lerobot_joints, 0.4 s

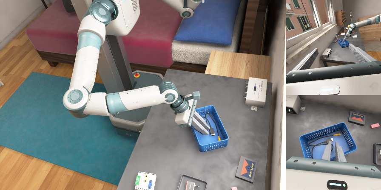R joints 42 75 -49 108 59 -58 34, 633 -505 46, 56 1 -83, 2 -100 0, 15. L joints 34 19 1 126 -97 84 -18, 563 89 309, 34 -92 -19, -94 -34 -4, 128. Torso joints 609. Camera 721 -1042 944, -35 55 -75, 92 35 -18
{"right_j1.pos": 41.6, "right_j2.pos": 74.5, "right_j3.pos": -49.5, "right_j4.pos": 108.1, "right_j5.pos": 58.7, "right_j6.pos": -57.7, "right_j7.pos": 33.9, "right_grip.pos": 12, "left_j1.pos": 34.4, "left_j2.pos": 19.1, "left_j3.pos": 0.9, "left_j4.pos": 126.2, "left_j5.pos": -96.6, "left_j6.pos": 83.7, "left_j7.pos": -17.9, "left_grip.pos": 100, "t1.pos": 609.4}

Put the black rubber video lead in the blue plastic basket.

{"right_j1.pos": 46.5, "right_j2.pos": 77.3, "right_j3.pos": -46.3, "right_j4.pos": 111.8, "right_j5.pos": 64.5, "right_j6.pos": -64.6, "right_j7.pos": 32.8, "right_grip.pos": 16, "left_j1.pos": 34.4, "left_j2.pos": 19.1, "left_j3.pos": 0.9, "left_j4.pos": 126.3, "left_j5.pos": -96.6, "left_j6.pos": 83.7, "left_j7.pos": -17.9, "left_grip.pos": 100, "t1.pos": 609.4}
